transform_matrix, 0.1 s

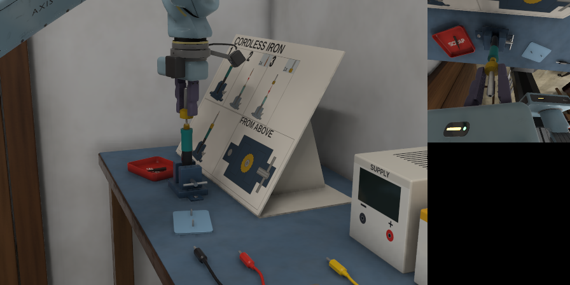R 516 457 157, -1 0 -100, 36 -93 0, 23. Camera 258 -509 359, 29 92 -26, 95 -30 0
matrix: 0.933 0.360 -0.011 0.516 0.360 -0.933 0.001 0.457 -0.010 -0.005 -1.000 0.157; gripper: 0.023

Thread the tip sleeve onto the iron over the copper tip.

matrix: 0.933 0.360 -0.010 0.516 0.360 -0.933 0.001 0.457 -0.009 -0.005 -1.000 0.146; gripper: 0.000
